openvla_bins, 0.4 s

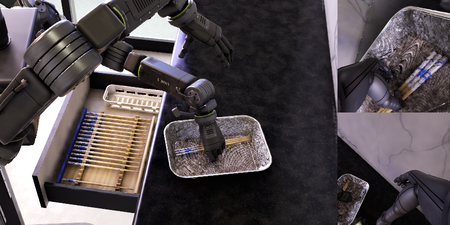R 78 -124 1107, -2 70 71, 99 10 -7, 81, tips 13 -10 103, 18 89 104, 3 90 105, -11 90 102, -24 88 86. L 123 124 1509, 13 58 81, -26 -77 59, 19, tips 13 -15 90, 14 -57 91, 6 -36 62, -9 -34 55, -18 -33 50. Base. Camera 1362, 1 -70 -71

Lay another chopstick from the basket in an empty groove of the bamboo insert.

128 128 128 128 128 128 255 128 128 128 128 128 128 128 128 128 128 128 128 128 128 128 134 129 127 130 126 130 35 129 123 128 128 130 127 128 128 124 128 128 126 129 128 126 128 128 128
